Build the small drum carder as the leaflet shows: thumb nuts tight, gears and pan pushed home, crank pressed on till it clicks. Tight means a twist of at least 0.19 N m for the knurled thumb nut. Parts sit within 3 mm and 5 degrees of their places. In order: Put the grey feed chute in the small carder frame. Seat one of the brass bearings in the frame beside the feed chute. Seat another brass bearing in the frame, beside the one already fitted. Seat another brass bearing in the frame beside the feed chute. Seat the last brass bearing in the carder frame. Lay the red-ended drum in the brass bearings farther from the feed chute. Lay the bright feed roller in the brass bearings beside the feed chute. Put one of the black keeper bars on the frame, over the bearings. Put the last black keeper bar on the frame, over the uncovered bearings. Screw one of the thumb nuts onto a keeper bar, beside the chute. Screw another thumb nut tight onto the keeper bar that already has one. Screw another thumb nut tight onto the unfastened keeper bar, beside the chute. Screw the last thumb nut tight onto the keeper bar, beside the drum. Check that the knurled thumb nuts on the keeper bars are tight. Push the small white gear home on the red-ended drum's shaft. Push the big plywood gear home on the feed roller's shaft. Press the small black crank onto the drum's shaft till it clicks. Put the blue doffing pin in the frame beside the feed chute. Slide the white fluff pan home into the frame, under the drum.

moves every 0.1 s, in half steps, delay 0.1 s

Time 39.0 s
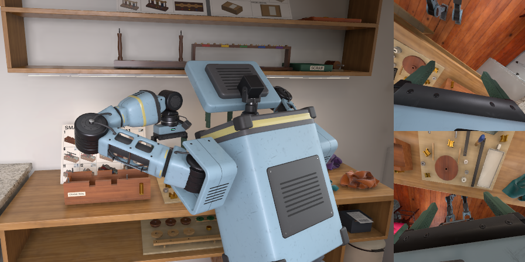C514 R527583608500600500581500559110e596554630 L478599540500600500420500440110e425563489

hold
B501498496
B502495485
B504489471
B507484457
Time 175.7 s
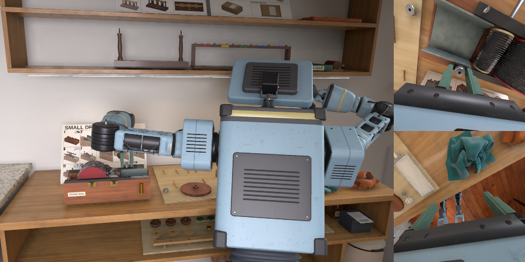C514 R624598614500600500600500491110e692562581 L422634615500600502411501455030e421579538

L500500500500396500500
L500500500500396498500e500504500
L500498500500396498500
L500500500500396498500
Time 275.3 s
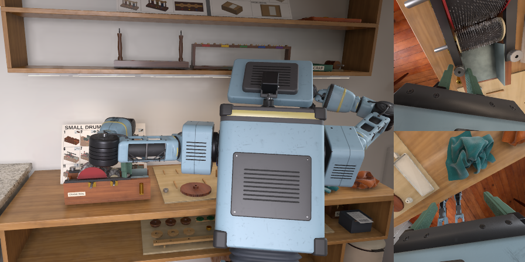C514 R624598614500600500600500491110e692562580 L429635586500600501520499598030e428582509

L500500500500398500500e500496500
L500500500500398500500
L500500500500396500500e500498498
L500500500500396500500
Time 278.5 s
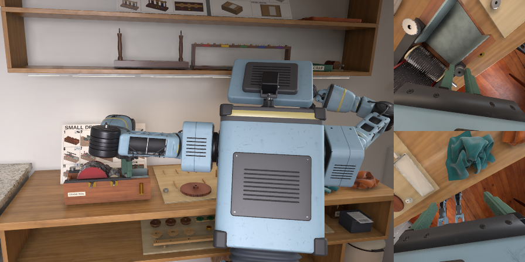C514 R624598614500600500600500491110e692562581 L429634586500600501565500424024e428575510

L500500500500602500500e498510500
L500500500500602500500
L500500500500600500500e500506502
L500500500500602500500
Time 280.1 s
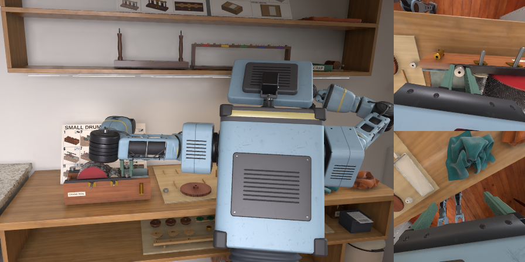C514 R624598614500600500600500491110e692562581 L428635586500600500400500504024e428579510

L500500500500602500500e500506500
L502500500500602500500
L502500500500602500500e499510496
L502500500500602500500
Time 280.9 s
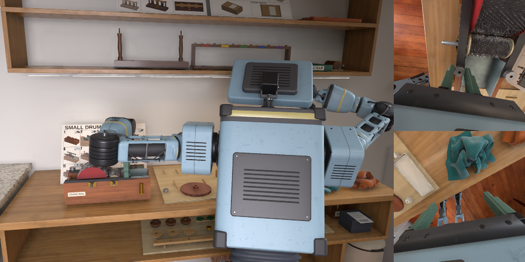C514 R624598614500600500600500491110e692562581 L428635586500600501500499600024e428582510

L502500500500602498490e500506502
L502500500500602500500
L502500500502602500500e500508498
L502500500502602500500
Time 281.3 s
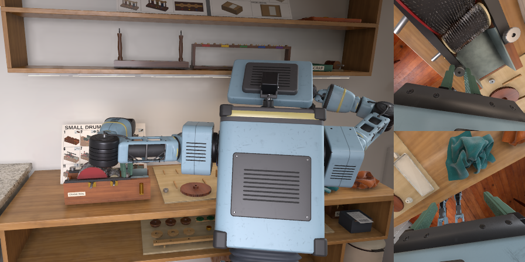C514 R624598614500600500600500491110e692562581 L428635586500600501570499571024e428583510

L502500500500578500500
L502500500500538500500
hold
hold
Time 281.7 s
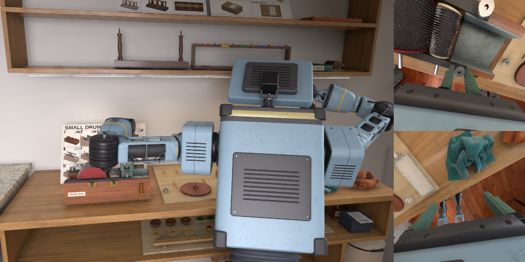C514 R624598614500600500600500491110e692562581 L428635586500600501594500533024e428583509

L500500500500500500515
L500500500500500500506e500506502
Le500506502
L500500500
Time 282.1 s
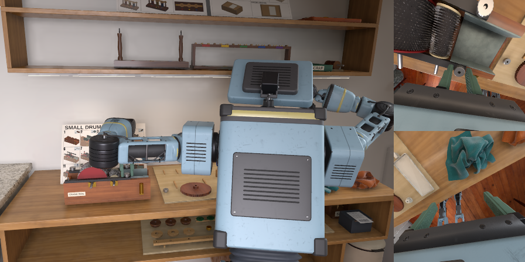C514 R624598614500600500600500491110e692562581 L429635586500600501595500532030e428584509

L500500500500492500500
L500500500500456500500
L500500500500418498500e500500500
L500500500500400498500
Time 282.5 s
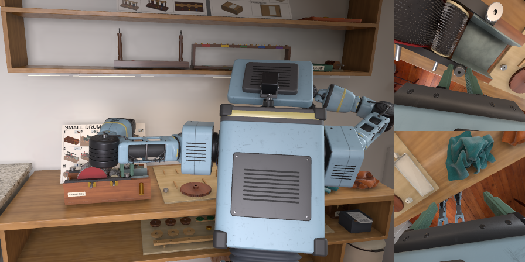C514 R624598614500600500600500491110e692562581 L429635586500600501585499553030e428583509

L500500500500398500500e500498498
L500500500500398500500
L500500500500398500500e500496498
L500500500500398500500
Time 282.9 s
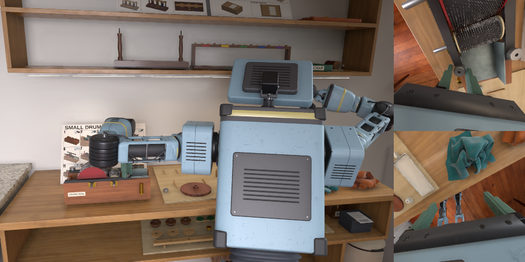C514 R624598614500600500600500491110e692562581 L429635586500600501524499597030e428583509

L500500500500396500500e500496500
L500500500500398500500
L500500500500398498500e500498498
L500500500500398498500
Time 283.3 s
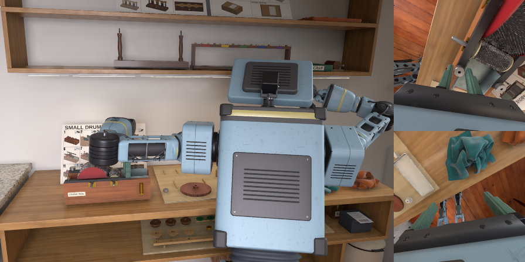C514 R624598614500600500600500491110e692562580 L429635586500600501457499590030e428581509

L500500500500398500500e500498498
L500500500500396500500
L500500500500398500500
L500500500500398500500e500494500
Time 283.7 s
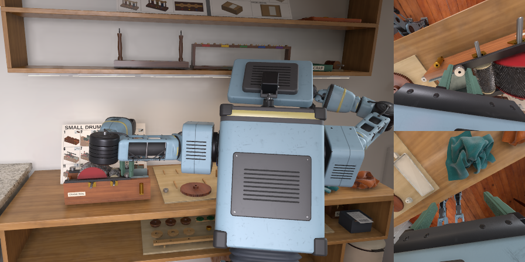C514 R624598614500600500600500491110e692562580 L429635586499600501406499535030e428581509

L500500500500398498500
L500500500500398498500e500496500
L500500500500398500500
L500500500500398500500e500496500
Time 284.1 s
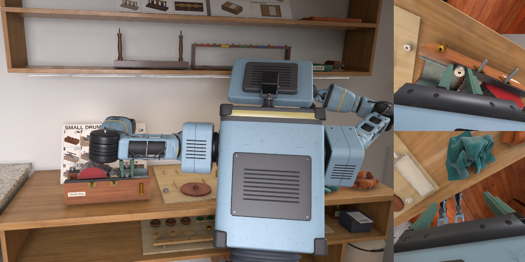C514 R624598614500600501600500491110e692562580 L429635586499600501413500450030e428579509

L500500500500398498500
L500500500500398498500e500496500
L500500498500398500500
L500500498500398500500e502494500
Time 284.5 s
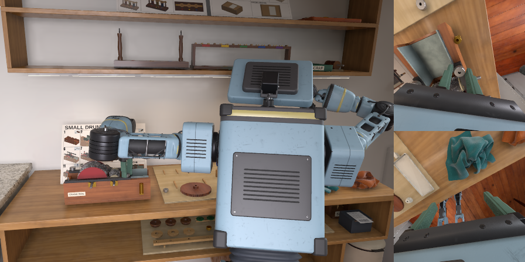C514 R624598614500600501600500491110e692562580 L429635586500600501473501404030e428578510

L500500500500398500500
L500500500500398500500e500496500
L500500500500404500500
L500500500500442500500
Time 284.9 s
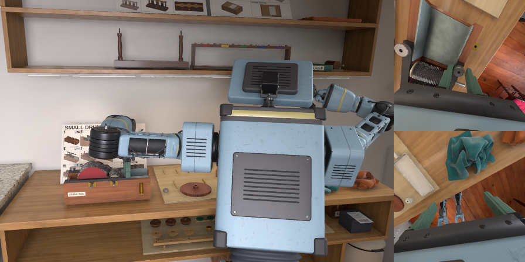C514 R624597614500600501600500491110e692562580 L429635586500600500547500412030e428576510

L500500500500478500500
hold
L500500500500500500489
hold
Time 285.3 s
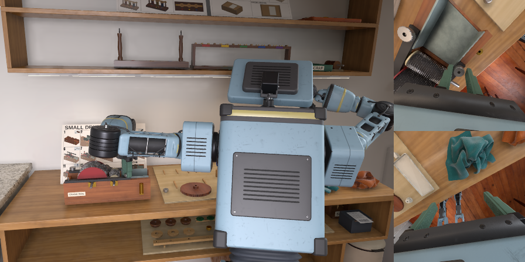C514 R624598614500600500600500491110e692562580 L429635586500600500563500422030e428575510

hold
hold
L500500500500508500500
L500500500500548500500e500506500
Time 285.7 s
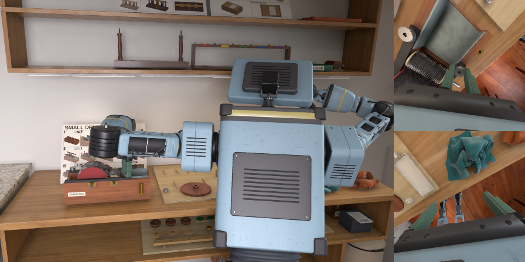C514 R624598614500600500600500491110e692562580 L429635586500600500562500422023e428575510

L500500500500588500500
L500500500500606500500e498514498
L500500500500608500500
L500500500500610500500
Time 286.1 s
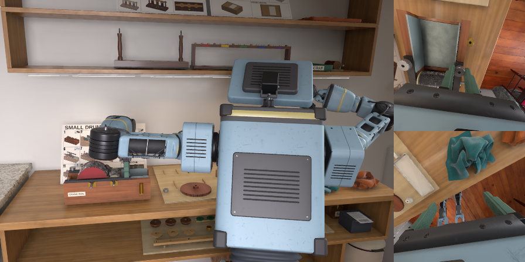C514 R624598614500600501600500491110e692562580 L429635586500600500513500401023e428577510

L500500500500608500500e500508498
L500500500500608500500
L500500500500610500500e500508502
L500500500500610502500
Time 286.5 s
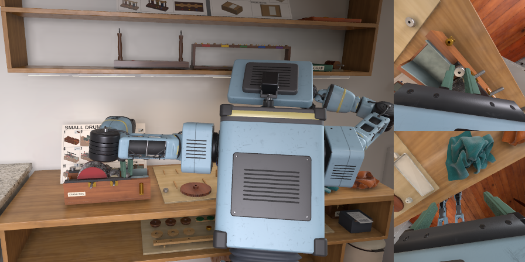C514 R624598614500600500600500491110e692562581 L429635586500600501436500423023e428578509

L500500500500608502500e498510498
L500500500500608500500
L500500500500610500500e500508500
L500500500500610502500
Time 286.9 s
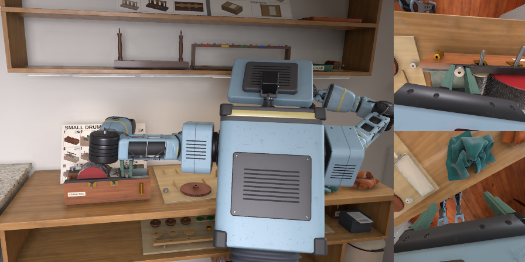C514 R624598614500600501600500491110e692562580 L428635586500600501400500506023e428580509

L500500500500608502490e500508500
L500500500500608500500
L500500500500608500500e500504502
L500500500500610500500
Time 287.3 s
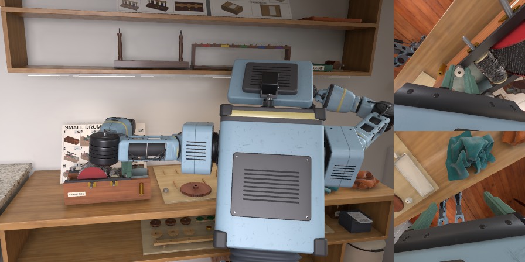C514 R624598614500600500600500491110e692562581 L428635586500600501437499577023e428581509

L502500500500606500500e498510498
L502500500500580500500
L500500500500554500500
L500500500500544500500
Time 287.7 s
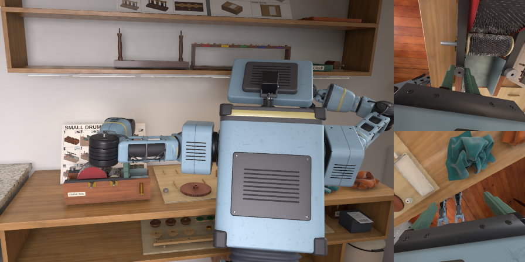C514 R624597614500600501600500491110e692562580 L428635586500600501495499600023e428582509

L500500500500542500500
L502500500500540500500e500506500
L502500500500540502500
L502500500500530502500
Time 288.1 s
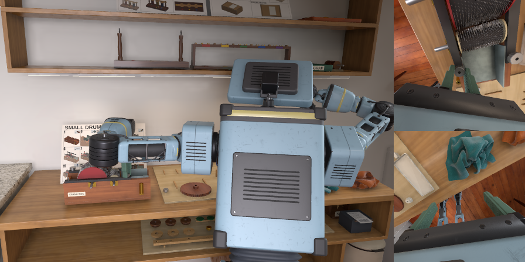C514 R624598614500600500600500491110e692562580 L428635586501600501530499595023e428582509

L500500500500500500500
hold
R500502500
hold
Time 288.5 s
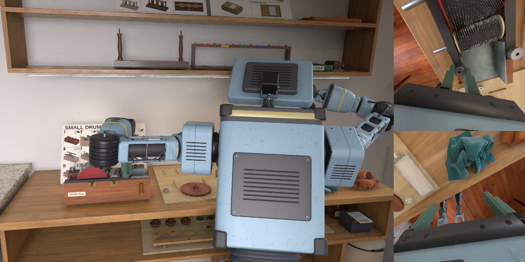C514 R624598614500600500600500491110e692562581 L429635586500600501534499594023e428582509

hold
L500500500500498500514
L500500500500498500510
hold
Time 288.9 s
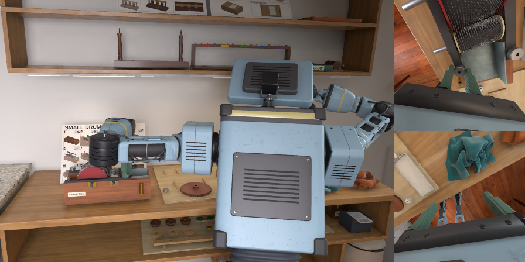C514 R624598614500600500600500491110e692562581 L429635586500600501534499594033e428582509

hold
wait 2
L502482500500494500500
L506466503500486500500
L519462507500472500500
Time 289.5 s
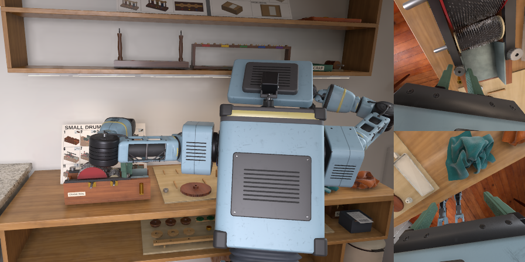C514 R624598614500600500600500491110e692562581 L429633586500600501532499595033e428582509

L532466514500458500500e492500521
L543478520500448500500e489502529
L551492523500444500505
L553504523500444500500
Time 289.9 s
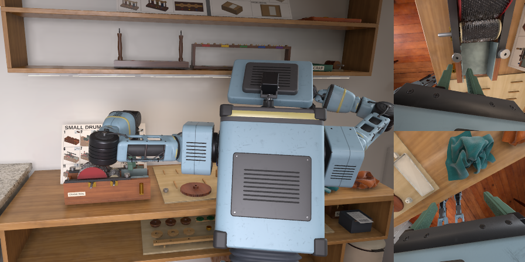C514 R624598614500600500600500491110e692562581 L435626589500600501503499600033e426582513

L551514523500442500500
L549520525500442498500
L550524525500444498500e488504545
L550530525500442500500e488508549
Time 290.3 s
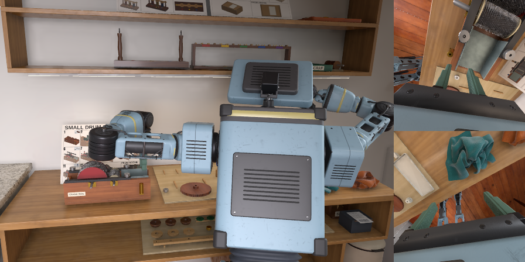C514 R624598614500600500600500491110e692562581 L446629594499600501461499592038e424580521

L550534527500442500500
L550540527498444498500
L548542527500444498500
L544548526500440500500
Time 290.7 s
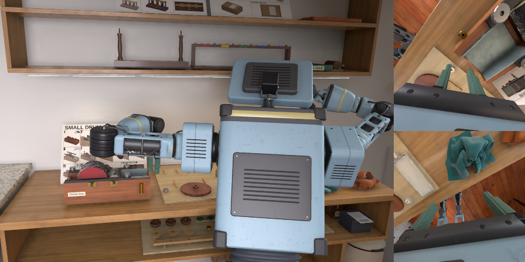C514 R624598614500600500600500491110e692562581 L457636600499600500426500567038e421581533

L541550523500440500500
L533550518500440500500
L524548512500442500500
L513538506500454498500
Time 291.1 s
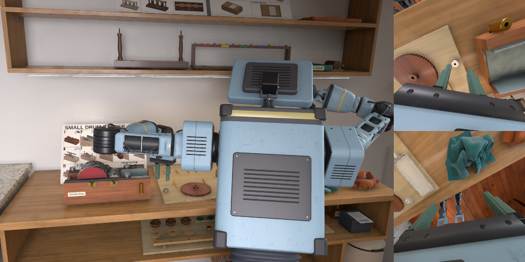C514 R624598614500600500600500491110e692562581 L466647606499600500404499528038e420584545

L506526503500468498500
L502514500500482500500
L500506500
L500502500502498500500
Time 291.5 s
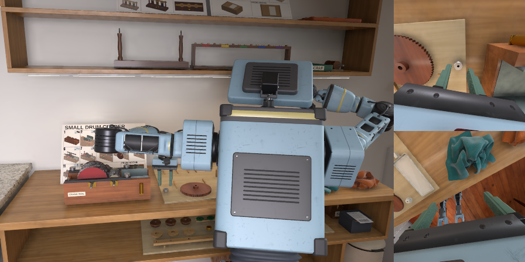C514 R624598614500600500600500491110e692562581 L468653607500600499400500502038e420585548

hold
L500500500500500500500
hold
hold
L502512500
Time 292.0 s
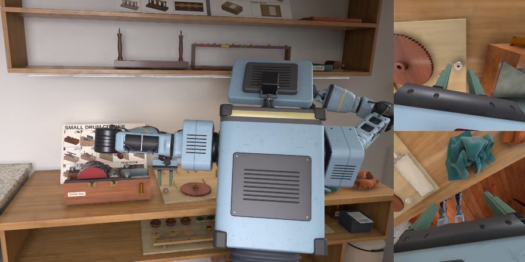C514 R624598614500600500600500491110e692562581 L468653607500600500400500501038e420585548

L504526499500498500500
L504532499
L502530500
L500518500
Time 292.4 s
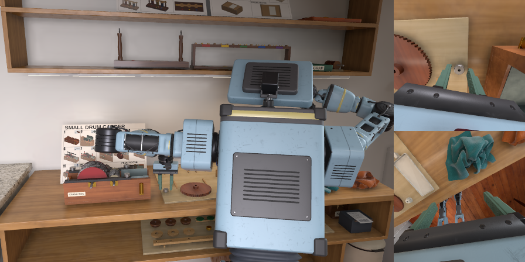C514 R624598614500600500600500491110e692562581 L468659607500600500400500501038e420586550

hold
hold
L500500500500500500463
hold
hold
